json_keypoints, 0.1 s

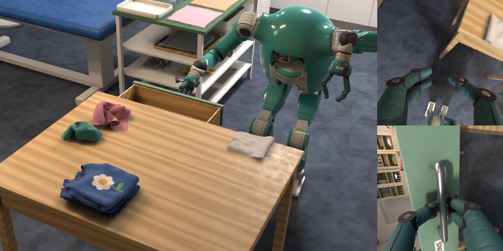R 504 -405 705, 95 1 -31, -31 2 -95, 0, tips 0 -2 143, 12 3 144, -12 3 145. L 510 293 920, 42 0 -91, 30 -94 14, 30, tips 0 24 145, 12 -23 147, -12 -23 147. Base. Camera 2437 580 1978, -75 -36 -55, -45 89 2
{"right": {"points": [389.4, -406.0, 742.0, 506.7, -405.5, 714.9, 500.6, -405.1, 695.8], "thumb": [0.0, -1.9, 142.6], "index": [11.5, 2.8, 144.4], "middle": [-11.5, 2.8, 144.7]}, "left": {"points": [460.1, 292.7, 1028.6, 517.7, 269.2, 923.1, 502.6, 315.9, 916.1], "thumb": [0.0, 23.9, 145.3], "index": [11.5, -22.8, 146.8], "middle": [-11.5, -22.8, 146.6]}, "base": [0.0, 0.0, 0.000]}

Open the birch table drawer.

{"right": {"points": [381.2, -406.9, 742.1, 498.5, -406.6, 714.8, 492.4, -406.2, 695.8], "thumb": [0.0, 13.8, 133.4], "index": [11.5, -9.8, 138.0], "middle": [-11.5, -9.6, 138.4]}, "left": {"points": [459.8, 292.5, 1028.5, 517.5, 268.9, 922.9, 502.4, 315.8, 915.9], "thumb": [0.0, 24.6, 145.3], "index": [11.5, -23.4, 146.7], "middle": [-11.5, -22.9, 146.5]}}
